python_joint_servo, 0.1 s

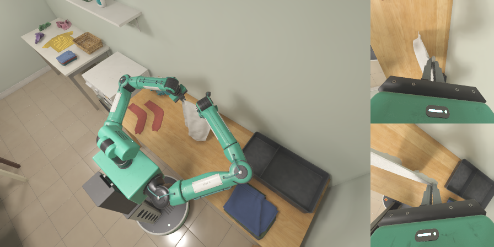R joints 115 38 -90 103 -85 92 -156, 598 -150 489, 34 0 -94, 63 -74 22, 4. L joints 107 29 -78 101 89 -100 151, 594 84 491, 34 -1 -94, 92 -18 34, 7. Torso joints 713. Base. Camera 71 -497 1415, 35 40 -84, 66 -75 -8
right.servo_j([2.011, 0.659, -1.568, 1.805, -1.487, 1.608, -2.727])
right.gripper.move(0.004)
left.servo_j([1.861, 0.502, -1.365, 1.757, 1.552, -1.744, 2.639])
left.gripper.move(0.007)
torso.move(0.713)
base.move(0.000, 0.000, 0.000)

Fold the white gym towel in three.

right.servo_j([2.011, 0.660, -1.571, 1.807, -1.491, 1.610, -2.725])
right.gripper.move(0.001)
left.servo_j([1.860, 0.502, -1.367, 1.756, 1.550, -1.746, 2.637])
left.gripper.move(0.005)
